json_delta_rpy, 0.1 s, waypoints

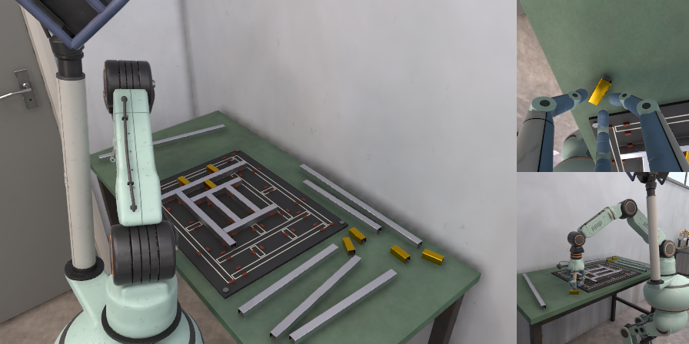R 164 560 39, 0 1 -100, 73 -68 -1, 32, tips 0 -34 147, 17 10 147, -16 10 147. Base. Camera -239 -674 844, 49 67 -56, 79 -61 -3

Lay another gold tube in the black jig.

{"arm": {"position": {"x": -0.1, "y": 0.0, "z": -24.7}, "rotation": {"roll": -0.2, "pitch": 0.0, "yaw": 0.9}, "index": {"index_x": -0.2, "index_y": 0.4, "index_z": -0.2}, "middle": {"middle_x": 0.3, "middle_y": 0.0, "middle_z": -0.1}}, "base": {"forward": 0.0, "left": -0.2, "turn_left": 0.0}}
